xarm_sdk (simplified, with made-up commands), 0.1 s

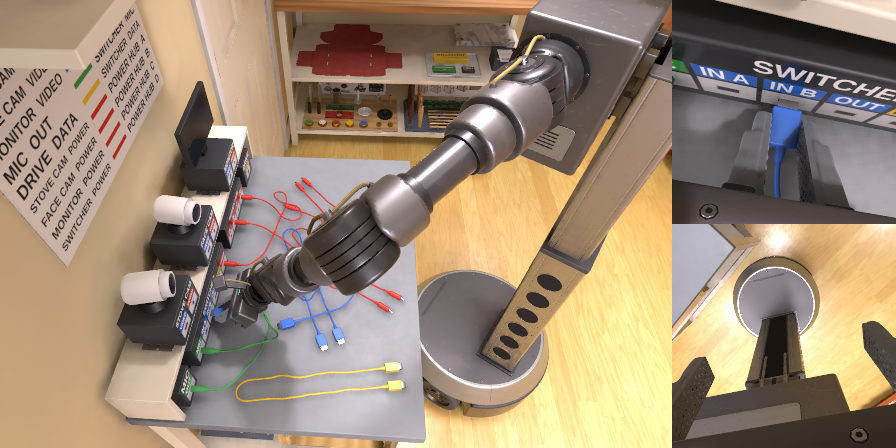R 292 -120 512, 0 0 -100, 0 -100 0, 110. L 440 696 33, 57 37 -73, 54 -84 -1, 20. Base. Camera -53 916 924, 39 -50 -78, -80 -60 -1
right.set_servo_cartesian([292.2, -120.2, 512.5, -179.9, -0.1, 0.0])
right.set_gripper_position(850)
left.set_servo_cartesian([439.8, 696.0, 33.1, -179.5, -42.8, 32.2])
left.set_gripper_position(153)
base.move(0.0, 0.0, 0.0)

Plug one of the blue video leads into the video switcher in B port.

right.set_servo_cartesian([293.3, -119.4, 512.3, -179.9, 0.0, 0.0])
left.set_servo_cartesian([448.2, 701.5, 33.9, -179.6, -43.2, 32.4])
left.set_gripper_position(0)
